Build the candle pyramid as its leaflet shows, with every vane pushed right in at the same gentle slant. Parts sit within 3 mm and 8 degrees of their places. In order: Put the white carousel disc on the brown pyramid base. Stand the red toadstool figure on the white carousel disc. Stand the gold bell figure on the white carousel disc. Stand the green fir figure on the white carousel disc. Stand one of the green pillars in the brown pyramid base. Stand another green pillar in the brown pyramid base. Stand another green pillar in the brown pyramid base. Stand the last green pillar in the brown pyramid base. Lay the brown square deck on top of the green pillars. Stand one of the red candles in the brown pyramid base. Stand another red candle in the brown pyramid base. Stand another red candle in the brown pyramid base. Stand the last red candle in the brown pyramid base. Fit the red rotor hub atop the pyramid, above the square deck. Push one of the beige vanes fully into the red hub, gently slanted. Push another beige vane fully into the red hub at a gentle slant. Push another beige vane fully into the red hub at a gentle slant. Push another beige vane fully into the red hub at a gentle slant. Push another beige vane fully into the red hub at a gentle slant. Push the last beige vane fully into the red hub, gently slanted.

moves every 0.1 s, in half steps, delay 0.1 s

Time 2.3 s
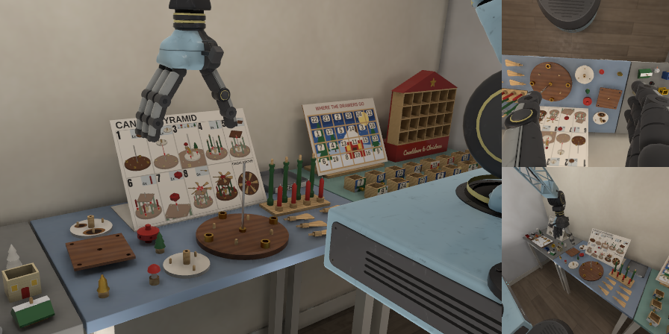C517 R472546475500600501417500444152t500408676i530590678m500590678r470590678e553410428

hold
Ri500503499r500503499
Ri500513494r500513494
Ri500520490r500520490
Ri500528483r500528483
Ri500522485r500522485
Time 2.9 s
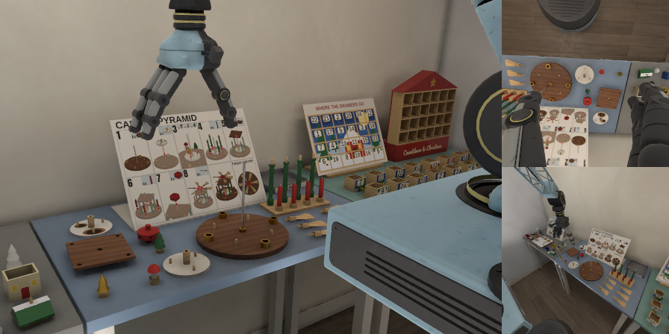C517 R472546475500600501417500444152t500408676i530611668m500590678r470611668e553410428

Ri500512491r500512491
Ri500506495r500506495
hold
hold
R498508501503512501500t500504500m500497500
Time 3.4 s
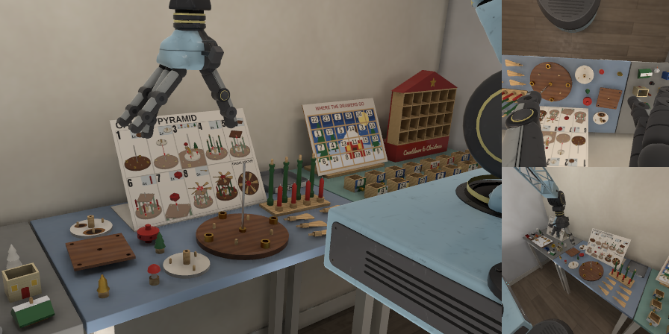C517 R472546475500600501417500444152t500407676i530623658m500590678r470623658e553410428

R497522502505530504500t500507500m500493500
R495536503510546506500t500510500m500490500
R493544504513556506500t500510500m500490500
R491546505515562505500t500510499m500490499
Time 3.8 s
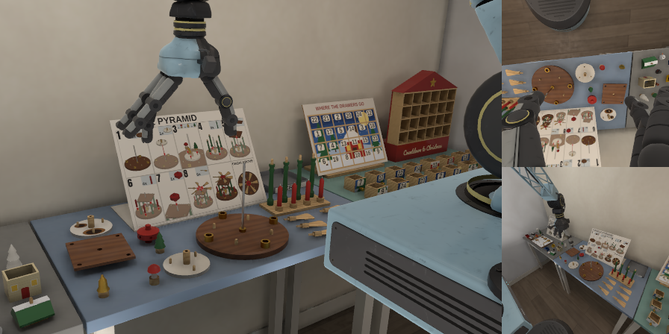C517 R471552476498600506406500466141t500416676i530623658m500581679r470623658e549411427

R491546505516562504500t500508499m500490499
R491544505517560502500t500507500m500490500
R490544503516560500500t500506500m500490500
R490546506516562500500t500507500m500489500
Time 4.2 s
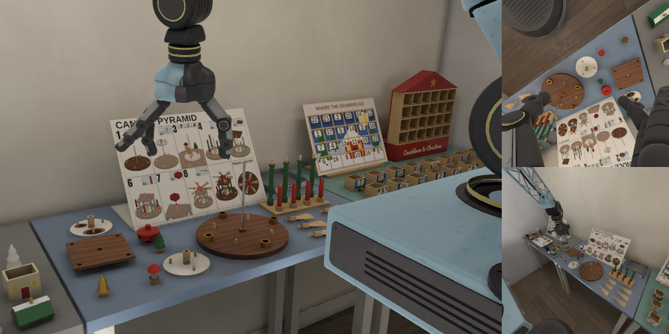C517 R470561477500599516400499506121t500425676i530623658m500570678r470623658e541413424

R490548506517562497500t500507500m500488500
R489550504518564494500t500508500m500488500
R487554505518570492500t500508499m500488500
R486556508516574488500t500509500m500489500
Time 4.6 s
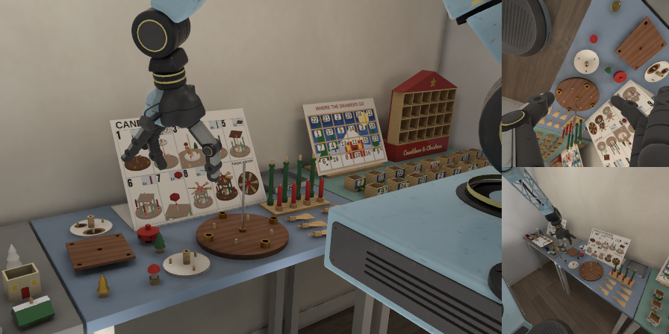C517 R468571479511597524414497552100t500432676i530623658m500556678r470623658e525420420

R484558509515578486500t500509500m500489500
R484562512514578485500t500509500m500489500e401588509
R485562511510576482500t500510500m500488500e416594535
R488558512508572482500t500509500m500488500e431594545
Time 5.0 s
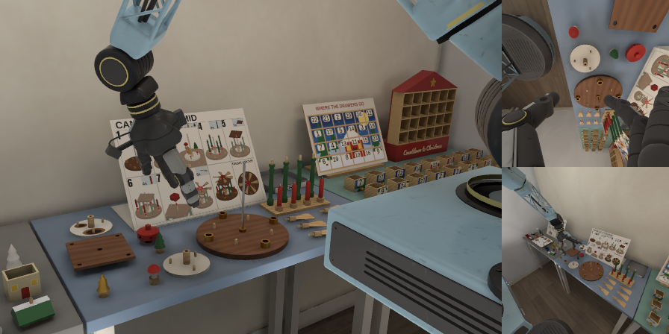C517 R465583480534592520457496590077t500442676i530623658m500543678r470623658e504436418

R490546511505558485500t500510500m500488500
R492532507502540492500t500510500m500495500
R497516502500520496500t500511500m500495500
Rt500512500
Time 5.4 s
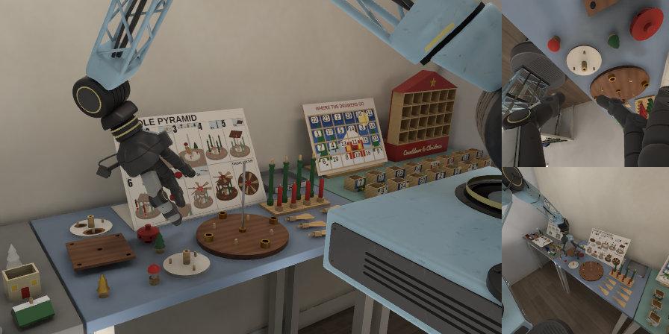C517 R463594482550587504501494600052t500454676i530623658m500530678r470623658e492454427

Rt500512500
Rt500512500
Rt500504499i500501499m500493498r500501499
Rt500501500m500499500
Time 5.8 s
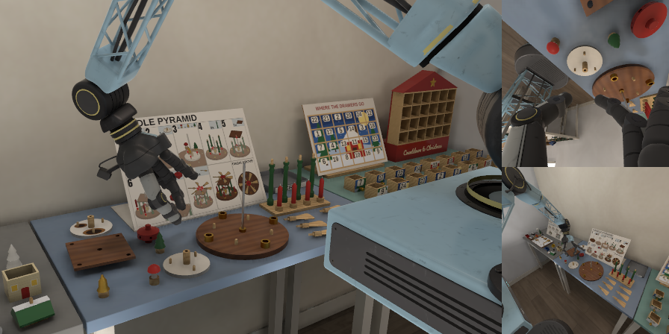C517 R463594482550586504501495600036t500467676i530623658m500527678r470623658e492454427

R500504500t500503500
R501516502t500505499i500501499m500496499r500501499e499516498
R501534502t500511497i500498502m500486495r500498502e499532498
R502548499t500502500i500502498m500502501r500502498e498544501
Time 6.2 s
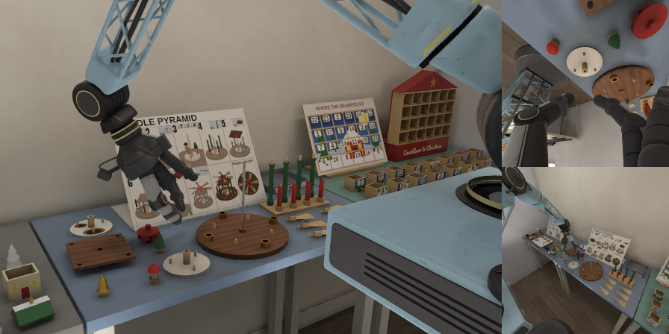C517 R463595482550586504501495600031t500469676i530623659m500524678r470622659e491455427

R500548500i500503497m500507502r500503497e498544501
R500544500e500542500
R500540500i500504496r500504496e502540499
R502540499e502540499
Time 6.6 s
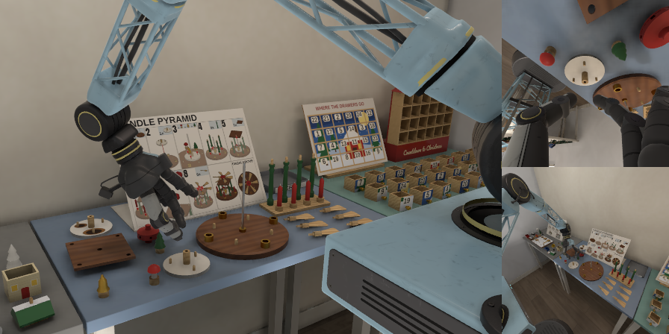C517 R463606482550586504501495600029t500472676i530622660m500525678r470621660e491465427

R500540500e502540499
R500532500i500503497r500503497e503536498
R500516500e505522497
hold
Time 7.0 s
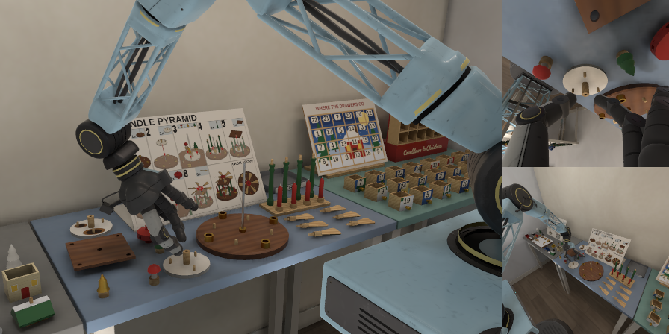C517 R463614482550586504501495600031t500472676i530621660m500526678r470621660e491474427

R500500500
Ri500503497r500503497
hold
hold
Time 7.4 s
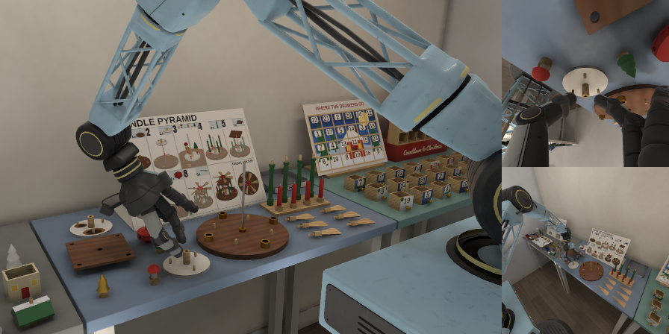C517 R463614482550586504501495600031t500472676i530620661m500526678r470620661e491475427

R507512500501500502500i500503497r500503497
R517526502
R523532503i500503497r500503497
R518528503i500503497r500503497
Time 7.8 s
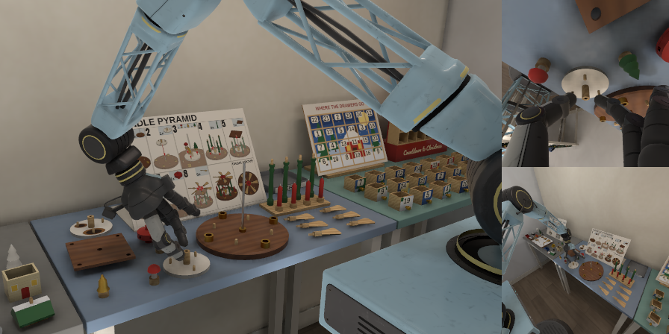C517 R465617482550587504501494600031t500472676i530619662m500526678r470619662e491475427

R512518500i500506494r500506494
hold
hold
Rt500501500
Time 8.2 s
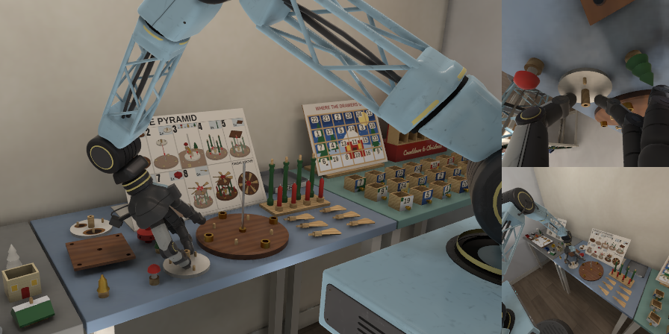C517 R467621483550587504501494600031t500472676i530619662m500526678r470619662e491476428

Rt500504500m500496500
Rt500505500m500495500
Rt500505500
Rt500505500m500495500
Rt500505500m500495500
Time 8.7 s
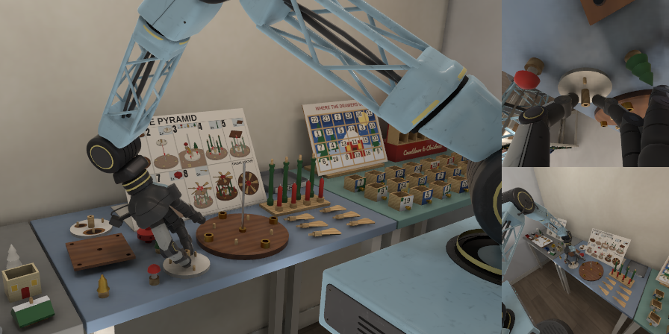C517 R467621483550587504501494600022t500477676i530619662m500522678r470619662e491476428

Rt500505500m500495500
Rt500505500m500495500
Rt500505500m500495500
Rt500502499m500496498
Rt500506497i500503498m500490495r500503497
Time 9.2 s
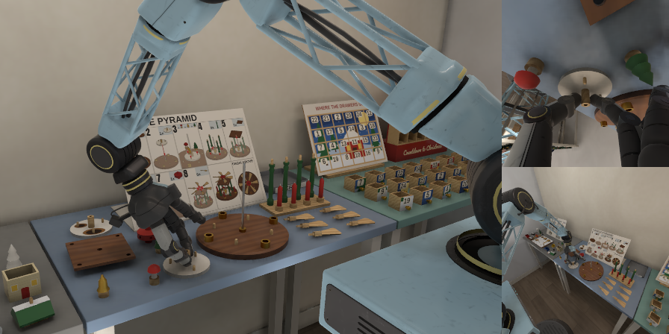C517 R467621483550587504501494600012t500482676i530619662m500517679r470619662e491476428

Rt500510496i500499501m500484493r500499501
Rt500510495i500494504m500483493r500495504
R501484502t500510496i500491507r500494504
R501464502t500510496i500492506r500494504
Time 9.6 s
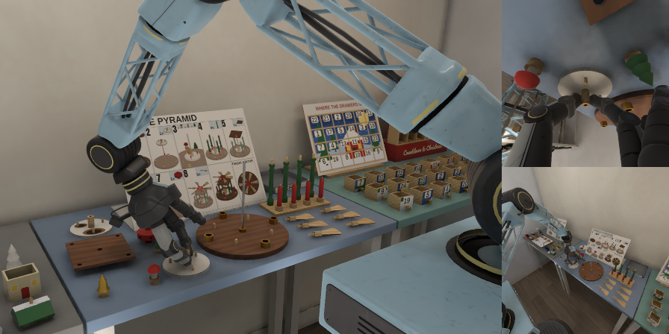C517 R467621483550587504501495600009t500483675i530615665m500516677r470615665e491476428

R502434499i500492505r500494504
R502408499i500495503r500492505
R501388502i500496502
R506380506i500494503r500495503
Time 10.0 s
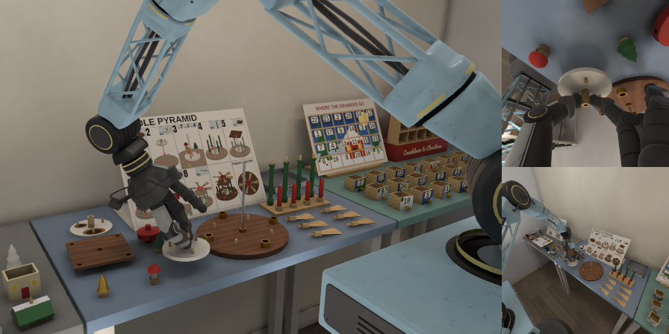C517 R467608483549587504501494600009t500483675i530607670m500516677r470608670e496468425

R515382517r500496502
R524386530i500494503
R537398548i500494503r500497501
R551410563i500494503r500497501
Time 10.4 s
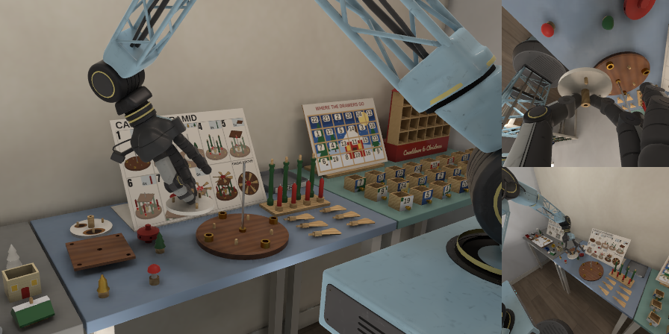C517 R471580487549587505501494600009t500483675i530600674m500516677r470601674e510453422

R562428578r500496502
R568444585499498498500i500497501r500496502
R569460587
R570468584
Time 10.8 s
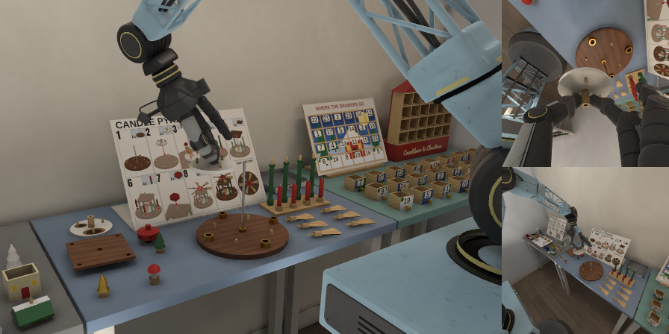C517 R483567502549587504501495600009t500483675i530595676m500516677r470597675e517449426

R563482576
R554498568502498499500
R536520546
R516538519
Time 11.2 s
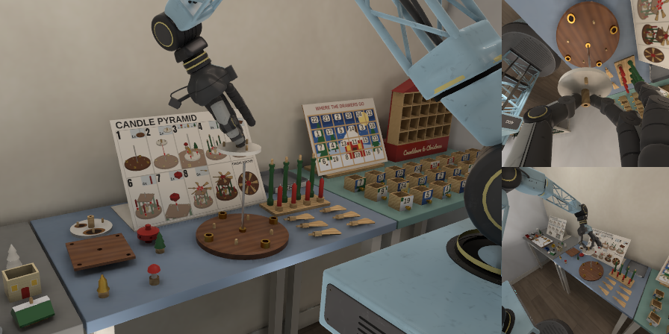C517 R496563518549587505500495600009t500483675i530595676m500516677r470596676e521448433

R504534502
hold
R500502500
hold
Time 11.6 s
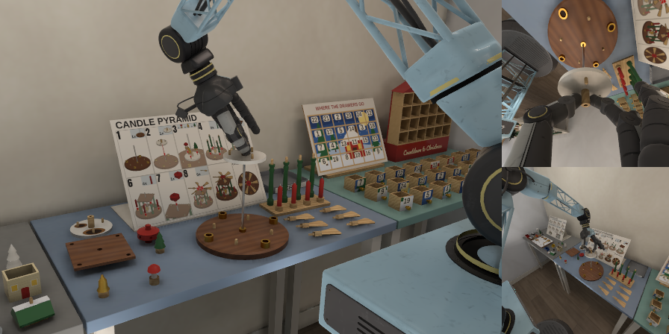C517 R498569521550587505500494600009t500483675i530595676m500516677r470596676e520451435

hold
hold
R501502497501496502500
R501508497501490502500
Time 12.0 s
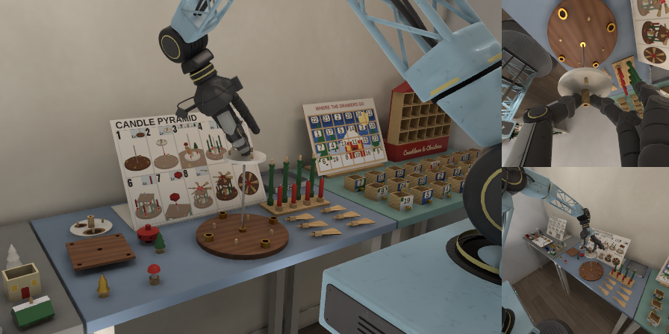C517 R498569521550587506499494600009t500483675i530595676m500516677r470596676e520450435

R501510497501490502500
R499510498501492502500
R499510498
R502510499
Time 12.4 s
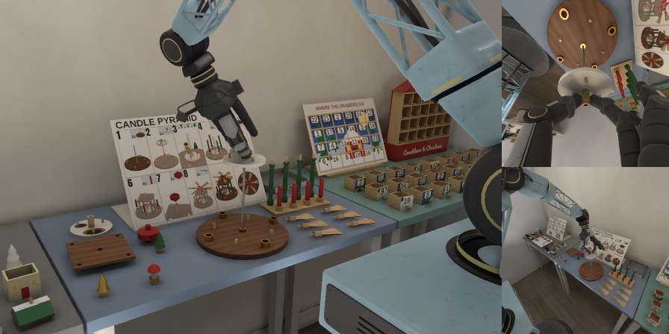C517 R498571520548587509493493600009t500483675i530595676m500516677r470596676e520450434

R500508500
hold
hold
hold
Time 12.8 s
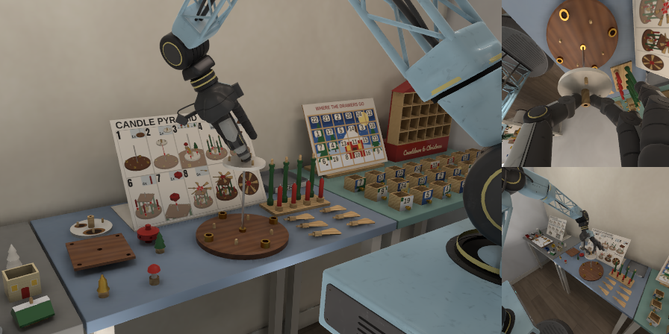C517 R498573520548587509493493599009t500483675i530595676m500516677r470596676e520450434

R501522502
R500546500
R500562500499500498500
R500564500
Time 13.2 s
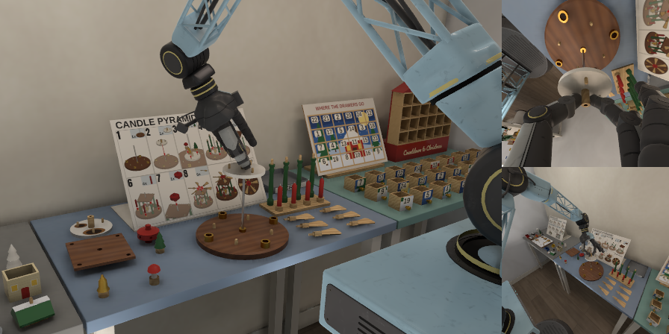C517 R498581520549587509492494600009t500483675i530595676m500516677r470596676e517454437

R500564500
R500566500
R500566500
R500566500
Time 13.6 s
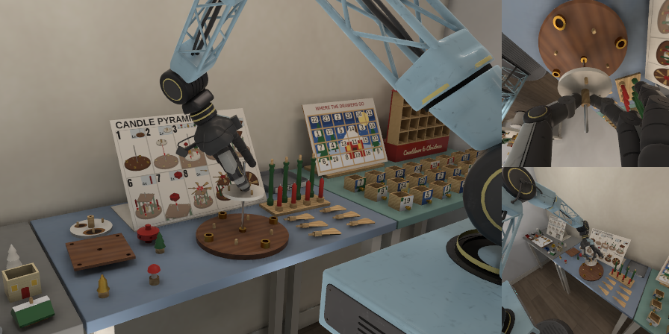C517 R498595520549587509493494600009t500483675i530595676m500516677r470596676e511460440

R500566500
R500564500500500500500
R501560502
R500554500
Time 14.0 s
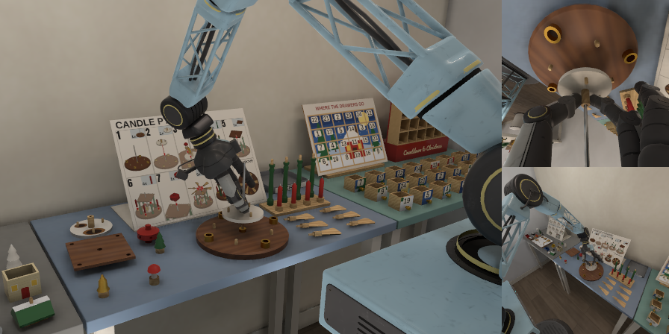C517 R498607520549587508493494600009t500483675i530595676m500516677r470596676e507466443

R500540500
R500524500
R500510500
hold
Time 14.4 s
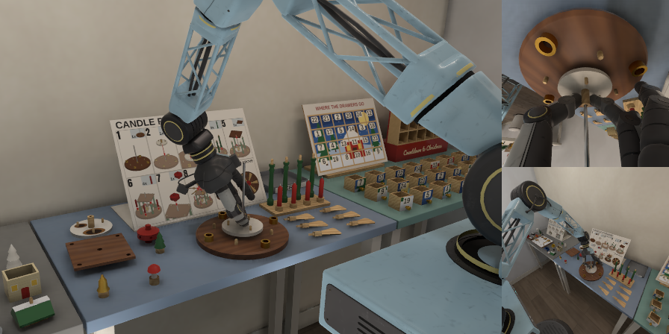C517 R498615520549587509493494600009t500483675i530595676m500516677r470596676e504472446

hold
Rt500508497m500488495r500499500
Rt500503499m500496499
Rt500499500m500501500r500501500
Rr500501500
Rt500499500
Rt500499500m500501500
Rt500497500m500503500
Rt500492500i500510495m500507500r500509495
Rt500489500i500519489m500510500r500517490
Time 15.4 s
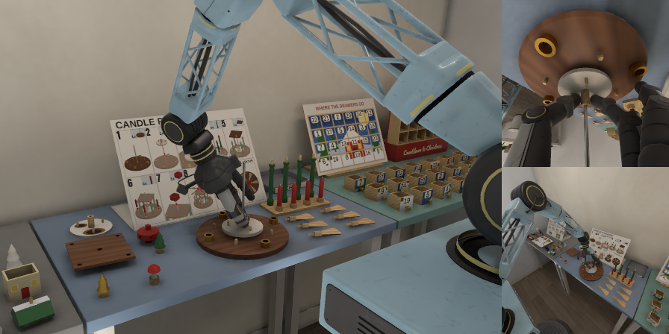C517 R498615520549587509493494600018t500478675i530596675m500520678r470598675e504472446

Rt500490500i500520488m500509500r500517490
Ri500519487m500506500r500516489
Ri500513491r500513490
R500496500i500508494r500510492
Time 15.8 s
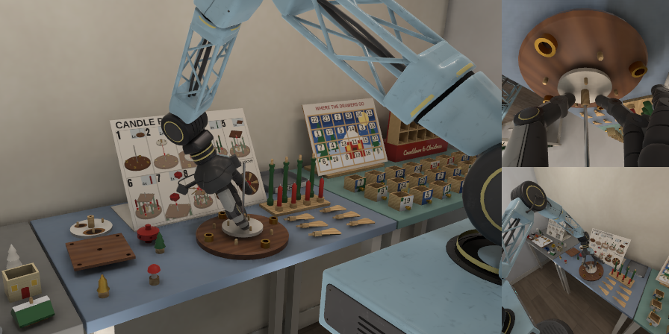C517 R498615520549587509493494600036t500469675i530618662m500529678r470616664e504472446

R486476496i500504497
R470456488
R445454458499500505500r500501499
R428468429500498512500
